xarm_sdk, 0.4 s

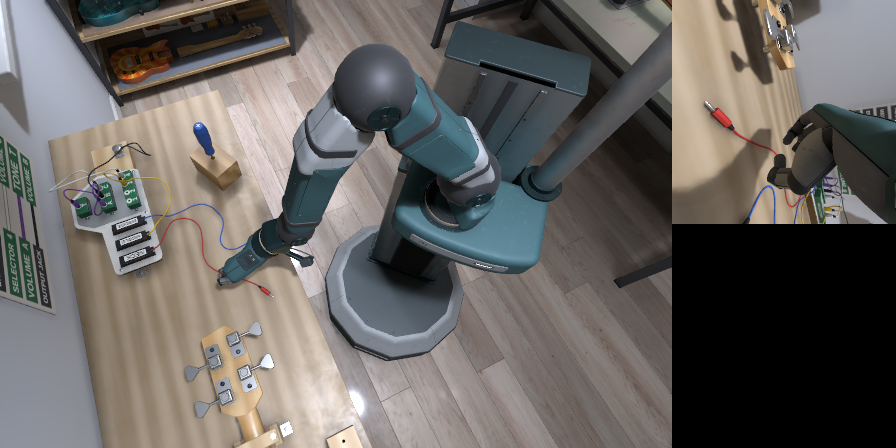R 321 -410 848, -16 -46 -87, 90 -43 6, 10, tips 17 29 106, 18 65 108, 6 43 74. Base. Camera 521 -112 1712, -41 -12 -90, -36 93 3
arm.set_servo_cartesian([320.7, -410.0, 847.6, 175.8, 29.1, 62.7])
arm.set_gripper_position(86)
arm.move_thumb(17.3, 29.5, 106.1)
arm.move_index(17.6, 64.9, 107.9)
arm.move_middle(6.2, 43.4, 73.7)
base.move(0.0, 0.0, 0.0)

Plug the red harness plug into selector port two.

arm.set_servo_cartesian([335.8, -350.8, 825.3, 179.0, 21.5, 64.1])
arm.set_gripper_position(85)
arm.move_thumb(17.4, 29.5, 106.0)
arm.move_index(17.8, 65.3, 108.0)
arm.move_middle(6.2, 43.7, 73.6)
